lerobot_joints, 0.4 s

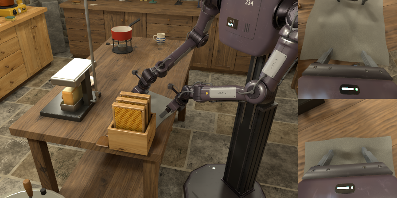R joints -17 30 -8 87 10 -61 -104, 385 -458 840, 21 -47 -86, -92 -40 0, 92. L joints 20 -3 -85 64 -6 -33 29, 297 -252 840, 24 -56 -79, -92 -39 0, 92. Torso joints 927. Camera 1003 752 1681, -43 -73 -53, -86 51 0
{"right_j1.pos": -16.6, "right_j2.pos": 29.9, "right_j3.pos": -7.9, "right_j4.pos": 87.1, "right_j5.pos": 10.1, "right_j6.pos": -60.7, "right_j7.pos": -104.1, "right_grip.pos": 84, "left_j1.pos": 19.6, "left_j2.pos": -3.0, "left_j3.pos": -84.7, "left_j4.pos": 64.2, "left_j5.pos": -5.9, "left_j6.pos": -33.0, "left_j7.pos": 28.7, "left_grip.pos": 83, "t1.pos": 927.4}

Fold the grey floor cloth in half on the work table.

{"right_j1.pos": -16.4, "right_j2.pos": 29.7, "right_j3.pos": -7.9, "right_j4.pos": 86.6, "right_j5.pos": 9.9, "right_j6.pos": -60.4, "right_j7.pos": -104.0, "right_grip.pos": 84, "left_j1.pos": 19.6, "left_j2.pos": -3.3, "left_j3.pos": -84.9, "left_j4.pos": 63.5, "left_j5.pos": -5.7, "left_j6.pos": -32.9, "left_j7.pos": 28.6, "left_grip.pos": 83, "t1.pos": 927.0}
